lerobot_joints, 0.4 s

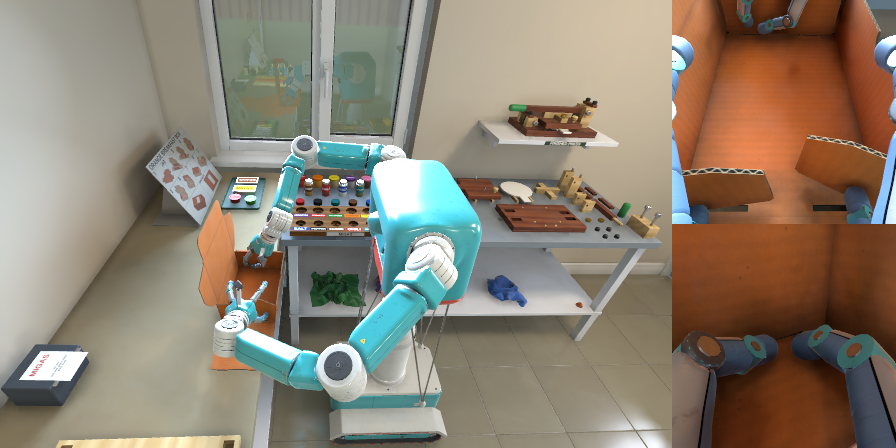R joints 95 30 -100 92 -119 62 -38, 546 -60 24, 50 0 -87, 59 -73 34, 11, tips 0 -14 122, 15 0 123, 0 10 122, -10 0 121. L joints 53 53 -53 77 -42 62 -128, 518 163 75, -4 -92 -40, -70 -26 66, 126, tips 0 69 123, 69 0 123, 0 -84 117, -69 0 123. Torso joints 363. Base. Camera 331 896 877, -7 -81 -58, -100 4 5
{"right_j1.pos": 95.0, "right_j2.pos": 29.7, "right_j3.pos": -100.0, "right_j4.pos": 92.2, "right_j5.pos": -119.1, "right_j6.pos": 62.2, "right_j7.pos": -37.8, "right_grip.pos": 8, "right_thumb_x.pos": 0.0, "right_thumb_y.pos": -14.3, "right_thumb_z.pos": 121.6, "right_index_x.pos": 15.4, "right_index_y.pos": 0.0, "right_index_z.pos": 123.1, "right_middle_x.pos": 0.0, "right_middle_y.pos": 9.6, "right_middle_z.pos": 122.3, "right_ring_x.pos": -10.1, "right_ring_y.pos": 0.0, "right_ring_z.pos": 121.2, "left_j1.pos": 52.9, "left_j2.pos": 52.7, "left_j3.pos": -52.9, "left_j4.pos": 76.9, "left_j5.pos": -41.6, "left_j6.pos": 61.5, "left_j7.pos": -128.4, "left_grip.pos": 100, "left_thumb_x.pos": 0.0, "left_thumb_y.pos": 69.2, "left_thumb_z.pos": 122.8, "left_index_x.pos": 69.4, "left_index_y.pos": 0.0, "left_index_z.pos": 123.3, "left_middle_x.pos": 0.0, "left_middle_y.pos": -84.1, "left_middle_z.pos": 116.7, "left_ring_x.pos": -69.0, "left_ring_y.pos": 0.0, "left_ring_z.pos": 123.1, "t1.pos": 363.5, "forward.pos": 0.0, "left.pos": 0.0, "turn_left.pos": 0.0}

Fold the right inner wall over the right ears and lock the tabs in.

{"right_j1.pos": 93.8, "right_j2.pos": 28.1, "right_j3.pos": -101.3, "right_j4.pos": 91.2, "right_j5.pos": -121.2, "right_j6.pos": 62.3, "right_j7.pos": -35.9, "right_grip.pos": 0, "right_thumb_x.pos": 0.0, "right_thumb_y.pos": -9.5, "right_thumb_z.pos": 119.9, "right_index_x.pos": 2.9, "right_index_y.pos": 0.0, "right_index_z.pos": 117.1, "right_middle_x.pos": 1.0, "right_middle_y.pos": -0.9, "right_middle_z.pos": 117.0, "right_ring_x.pos": -2.1, "right_ring_y.pos": 0.0, "right_ring_z.pos": 117.7, "left_j1.pos": 52.9, "left_j2.pos": 51.8, "left_j3.pos": -52.8, "left_j4.pos": 78.6, "left_j5.pos": -41.7, "left_j6.pos": 59.5, "left_j7.pos": -127.1, "left_grip.pos": 93, "left_thumb_x.pos": 0.0, "left_thumb_y.pos": 69.8, "left_thumb_z.pos": 122.8, "left_index_x.pos": 69.3, "left_index_y.pos": 0.0, "left_index_z.pos": 123.4, "left_middle_x.pos": 0.0, "left_middle_y.pos": -61.9, "left_middle_z.pos": 124.7, "left_ring_x.pos": -62.8, "left_ring_y.pos": 0.0, "left_ring_z.pos": 124.5, "t1.pos": 362.7, "forward.pos": 0.0, "left.pos": 0.0, "turn_left.pos": 0.0}
